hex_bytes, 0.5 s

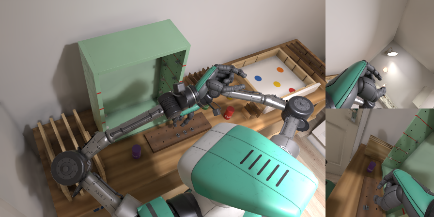R 174 992 617, -13 97 -19, -97 -17 -18, 9, tips 15 30 124, 15 64 126, 6 43 74, -10 40 66, -21 39 60. L 285 551 503, 97 -11 -20, -16 30 -94, 9, tips 15 -30 124, 15 -65 125, 7 -43 74, -10 -40 66, -22 -39 59. Base. Camera 1126, 8 81 57, 99 -10 0

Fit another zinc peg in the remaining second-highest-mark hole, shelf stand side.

6B957D9B4981692553E8B800800800800800800800800800800800800800800800800800800800800800E71800800800800800800800800800800800800800800800800800800
